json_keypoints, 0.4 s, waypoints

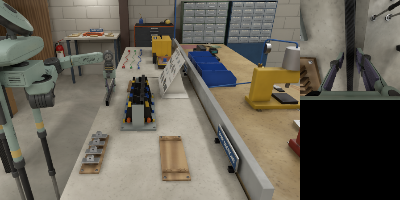R 512 443 34, 0 1 -100, -100 -2 0, 33. Base. Camera 784 -1103 643, 1 91 -41, 100 -1 -1
{"arm": {"points": [512.1, 442.3, 153.8, 538.4, 443.8, 33.7, 485.0, 442.5, 33.9]}, "base": [0.0, 0.0, 0.000]}

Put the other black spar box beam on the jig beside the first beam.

{"arm": {"points": [512.0, 442.4, 153.8, 521.8, 443.6, 33.8, 501.4, 443.0, 33.9]}, "base": [0.0, -0.1, 0.000]}
